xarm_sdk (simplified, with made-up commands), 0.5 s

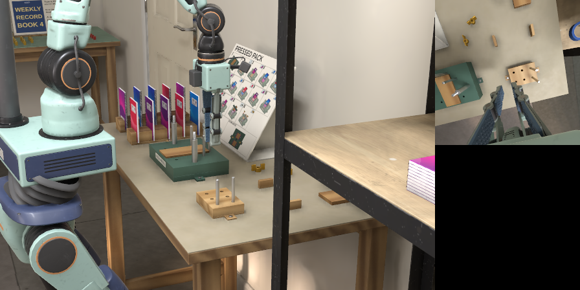R 340 -124 164, 1 0 -100, -13 -99 0, 24. Camera -421 -1491 662, 47 82 -32, 87 -49 0
arm.set_servo_cartesian([340.3, -124.2, 163.8, 180.0, -0.5, -7.4])
arm.set_gripper_position(146)

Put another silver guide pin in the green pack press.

arm.set_servo_cartesian([303.2, -215.9, 136.4, 179.9, 0.0, -7.5])
